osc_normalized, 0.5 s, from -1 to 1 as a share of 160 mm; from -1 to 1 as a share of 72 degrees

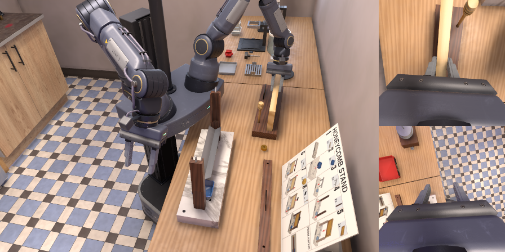R 404 -476 383, 9 -41 -91, -92 -39 9, 58. L 338 360 145, 16 -33 -93, -90 -44 0, 26. Base. Camera 890 -740 981, -55 51 -66, 72 69 -6

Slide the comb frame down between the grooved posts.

[-0.002, 0.000, 0.001, 0.000, 0.000, 0.000, -0.05, 0.000, -0.024, 0.417, 0.000, 0.000, 0.000, 0.71, 0.000, 0.000, 0.000]
